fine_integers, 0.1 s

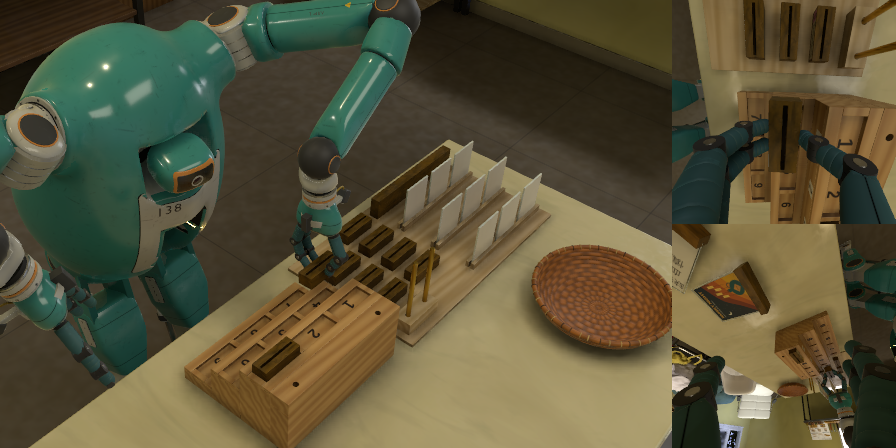R 379 -391 1095, 22 42 -88, -89 45 -1, 126, tips 0 -75 146, 12 74 147, -12 74 147. L 384 102 904, 6 0 -100, 100 -2 6, 27, tips 0 22 145, 12 -22 146, -12 -22 146. Base. Camera 1138 -867 2025, -46 62 -64, 77 63 5
37897,-39065,109485,-14187,22888,3454,12610,0,-7494,14556,1151,7368,14672,-1152,7370,14671,38450,10179,90439,22106,21754,677,2666,0,2208,14495,1151,-2176,14623,-1151,-2159,14623,0,0,0

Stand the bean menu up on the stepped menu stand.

37908,-39074,109411,-14182,22887,3471,12610,0,-7487,14559,1151,7360,14675,-1152,7360,14675,41355,5795,92042,21895,21550,981,1174,0,715,13954,1152,-946,14256,-1151,-927,14253,4,-2,0
